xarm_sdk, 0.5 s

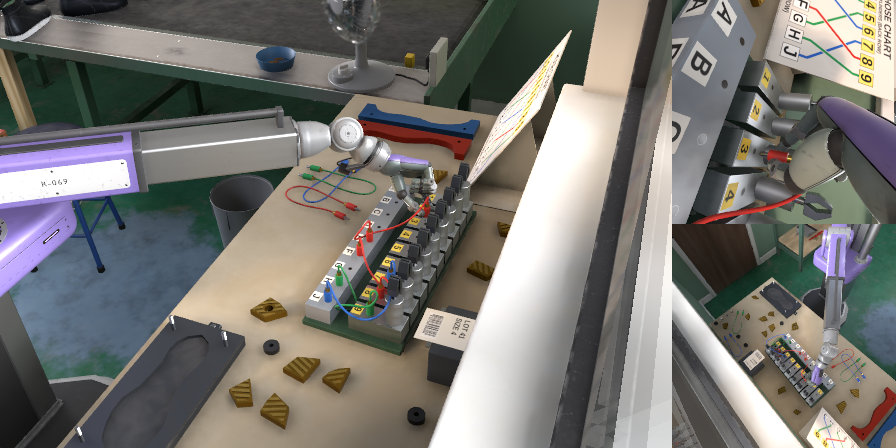R 804 494 86, 59 -39 -70, 54 84 -2, 0, tips 17 35 122, 16 60 122, 7 32 72, -8 30 65, -17 31 58. Base. Camera 1142 -647 962, -34 71 -61, 92 40 -4
arm.set_servo_cartesian([804.3, 493.7, 85.9, -178.4, 45.4, 148.7])
arm.set_gripper_position(0)
arm.move_thumb(17.1, 35.1, 121.9)
arm.move_index(16.2, 59.8, 121.8)
arm.move_middle(6.8, 32.4, 72.3)
arm.move_ring(-7.8, 29.6, 65.5)
arm.move_little(-17.0, 30.8, 58.2)
base.move(0.0, 0.0, 0.0)

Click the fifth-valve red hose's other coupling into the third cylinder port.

arm.set_servo_cartesian([802.6, 493.7, 77.3, -182.2, 48.3, 145.9])
arm.move_thumb(17.8, 42.1, 119.4)
arm.move_index(17.1, 53.9, 120.8)
arm.move_middle(6.9, 32.5, 72.7)
arm.move_ring(-8.1, 29.8, 64.4)
arm.move_little(-16.0, 30.9, 59.7)
base.move(0.1, -0.1, 0.0)
